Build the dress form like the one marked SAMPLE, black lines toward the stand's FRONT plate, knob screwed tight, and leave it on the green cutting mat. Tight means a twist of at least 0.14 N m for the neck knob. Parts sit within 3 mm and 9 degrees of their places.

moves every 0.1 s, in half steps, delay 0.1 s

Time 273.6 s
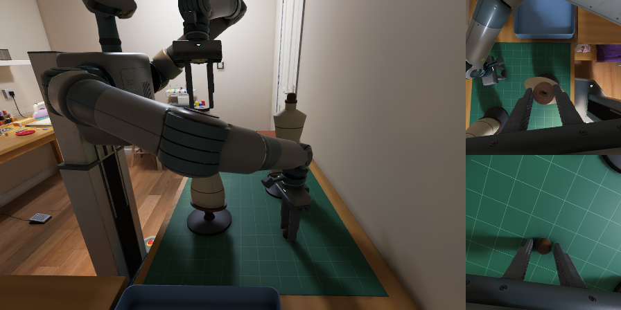C523 R541625391500600500480500598044e481526339 L477529411504596471401500488042e498450511

L499524502
L498522501
hold
hold
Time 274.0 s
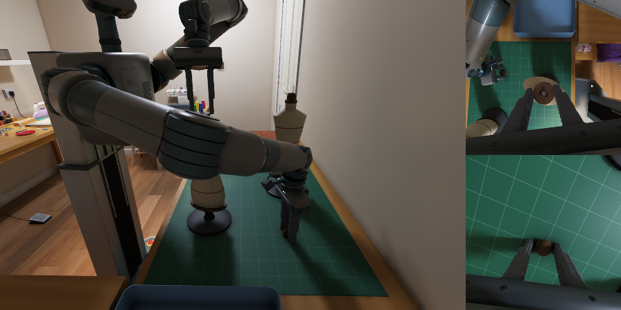C523 R541625391500600500480500598044e481526339 L477532411504596471401500488042e499452510

hold
R499498502500500500460 L499500504
R499498502500500500460
R499498502500500500464
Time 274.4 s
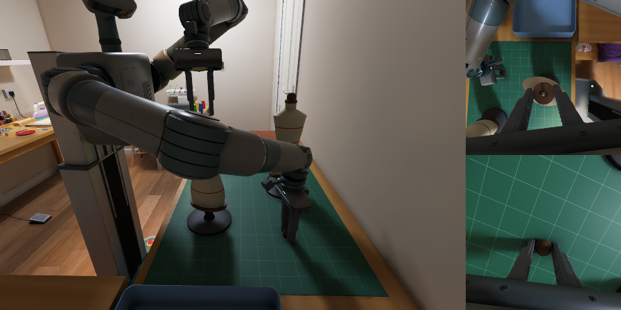C523 R541625391500600500480500598030e481526339 L477533411504596471401500488042e499452510

hold
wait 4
R498482501 L498498501501500498526
R498462501
R495430503501498498500
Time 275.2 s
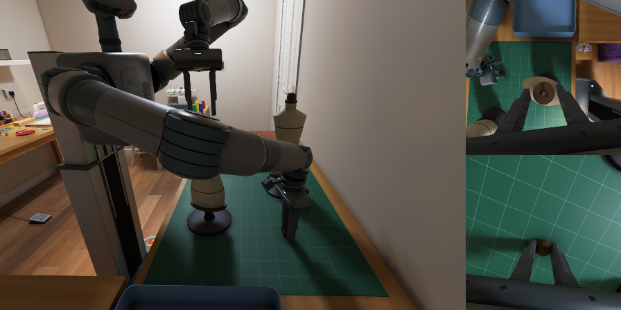C523 R541625391500600500480500598030e481526339 L477533411504596471401500488067e499452510

R490404505501496498500e492444483 L496496505
R483382510501492498500 L497484512
R473368513501488498500 L499472525
R464362515499484496500 L508474552502500501500
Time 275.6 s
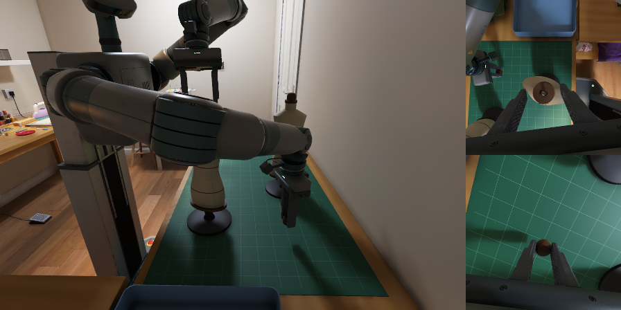C523 R539607392501600500476500597030e479516335 L477531412504596471401501488068e499451511

R455360518501482496500 L520488583506500502500
R450362521501480496500 L531510609510500501500e514516594
R445364524501478498500e471426477 L538528626512500501500e516524603
R441366524501476498500e472426481 L541542631516500503500e516530603
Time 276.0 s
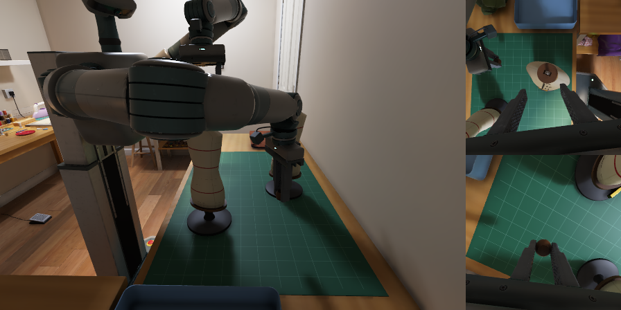C523 R532586394504600501466500594030e474504330 L481531427504597475401501488068e500452525

R437368523501474498500e472428483 L542548633518500503500e515536600
R433370524500472500500e472432488 L541554633518500501500
R430370525499472502500e475434493 L541556633518500501500
R427372529499472504500e478434498 L541558631518500501500
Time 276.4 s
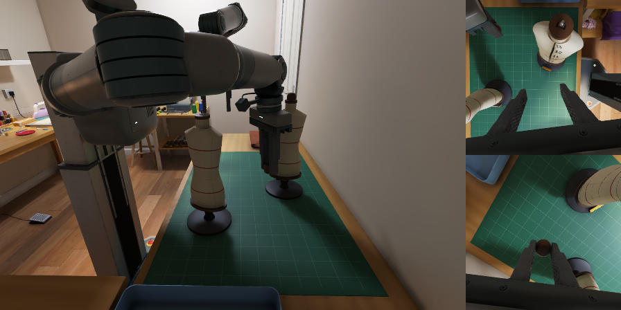C523 R522565398505600502453501588030e469492327 L487539447502599483401500488068e501458541

R423374528499474504500e479434502 L541558631516500501500
R421376529498474506500 L539554624514500502500
R416380530496476505500 L535548616510500501500
R411382533496478505500 L528536596
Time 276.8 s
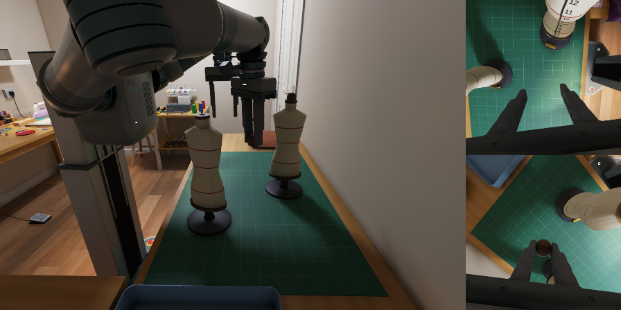C523 R510546401503600502441501581030e465482327 L493548467501600491401500488068e500465556

R407388533496480505500e481432515 L520524575504500499500
R400394535496484505500e479432515 L512514545
R393406538498486506500e478434517
R389430538e479444515
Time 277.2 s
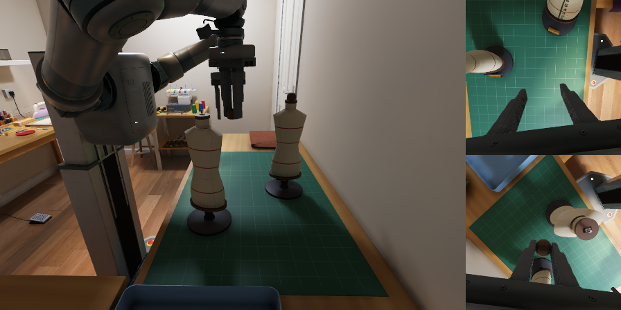C523 R495529406502600500433501575030e462471328 L496552477501600492401500488068e499469565

R391454537e482454513
R409480534e487470509
R430498525
R458506517
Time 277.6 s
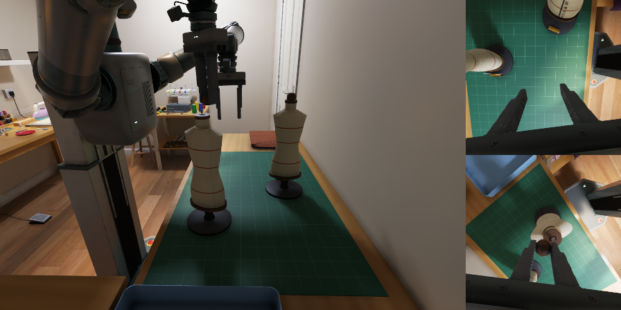C523 R481524411501600499432501573030e459465329 L496552477501600493401500488068e499469565

R476506510
hold
R495500503 L498498501
hold
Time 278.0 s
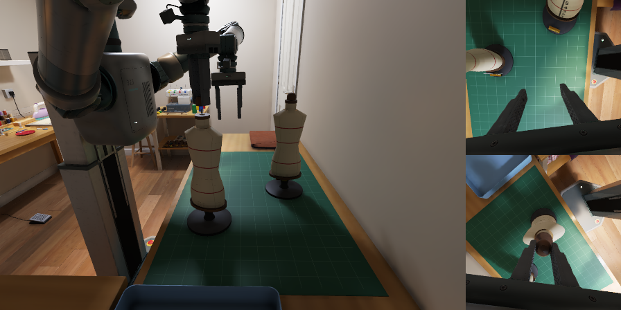C523 R477525412500600500432500573030e459464330 L496552477501600493401500488068e499469565

hold
R498504501
R498510501
R498512501
R498512501
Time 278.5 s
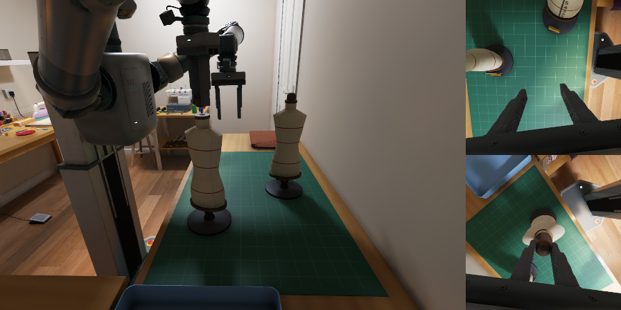C523 R477526412500600500432500573030e459465330 L496552477501600493401500488068e498469565

R498514501
R498516501
R498518501
R498516499
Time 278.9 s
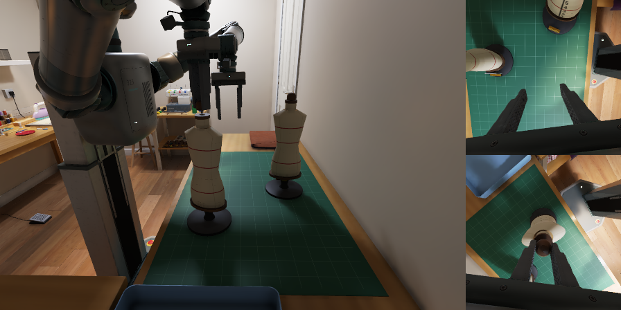C523 R477528412500600500432500573030e460466330 L496552477501600493401500488068e498469565

R498512499
R498506501500508500500
R498502501500546500500e493484504
R499502502500590500500
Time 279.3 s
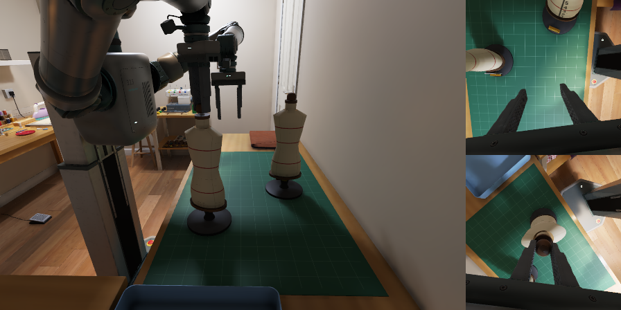C523 R477530412500600500434500575030e460467329 L496552477501600493401500488068e498469565

R498502501500626500500e473456507
R498504501501644498500
R498504501501652498500e468448511
R498504501500654500500
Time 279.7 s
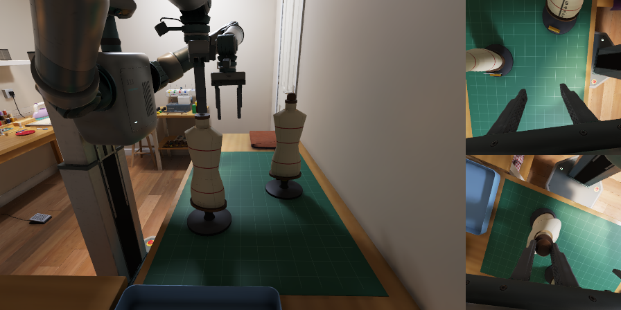C523 R477530412500600500502500600030e455459330 L496552477501600493401500488068e499469565

R498504501500656500500e468446518
R498504501500656500500
R498504501501656498500e464446523
R498504501501654498500
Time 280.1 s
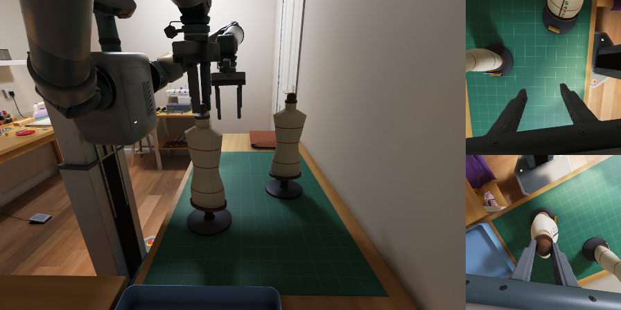C523 R477530412500600499569500573030e451453332 L496552477501600493401500488068e499469565

R498504501501654498500e462444529
R499504502501654498500
R499504502501656498500e460438536
R499504502501656498500
